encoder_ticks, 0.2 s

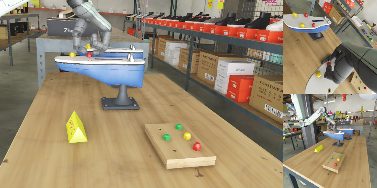R joints -76 -1 122 6 -93 -12, 146 418 163, 0 -15 -99, 1 99 -15, 9, tips 23 37 129, 24 76 130, 8 52 86, -13 49 77. Torso joints 721. Base. Camera 932 64 297, -77 56 -29, 57 82 6
1186,2031,3435,2120,995,1912,9,23,37,129,24,76,130,8,52,86,-13,49,77,721,0,0,2048

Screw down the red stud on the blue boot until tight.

1232,2057,3405,2237,958,1701,9,22,37,128,24,77,131,8,52,89,-13,48,79,721,0,0,2048
